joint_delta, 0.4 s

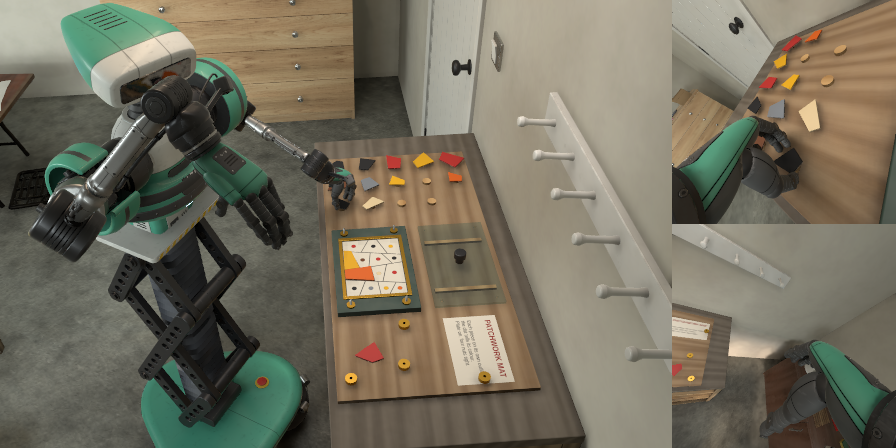R joints 124 44 -71 66 -99 104 -160, 507 -306 640, 0 0 -100, 100 0 0, 96, tips 15 -12 123, 21 106 124, 4 106 125, -13 107 122, -28 104 102. L joints -35 42 9 128 3 -97 101, 252 434 39, -1 0 -100, -11 -99 0, 39, tips 15 -20 125, 24 -74 125, 6 -74 125, -10 -40 66, -21 -39 60. Torso joints 389. Base. Camera 1012 -924 1319, -38 65 -66, 88 47 -4

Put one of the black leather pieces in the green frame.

L507495486485489509507499t500500500i500500500m500500500r500500500l500500500 B500500500
